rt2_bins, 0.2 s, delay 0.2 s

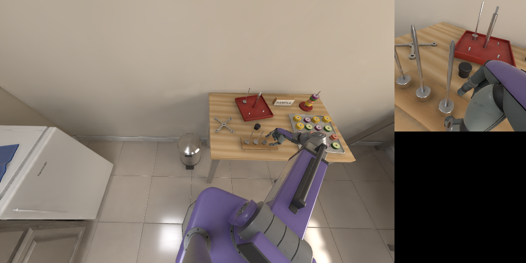R 555 -62 51, -24 42 -87, 87 50 1, 21, tips 15 20 122, 15 75 123, 6 36 87, -8 32 78, -18 32 70. Base. Camera 20 195 810, 49 19 -85, 36 -93 0

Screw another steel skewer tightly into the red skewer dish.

0 128 129 127 128 128 128 197 128 128 128 128 128 128 128 128 128 128 128 128 128 128 128 128 128 128
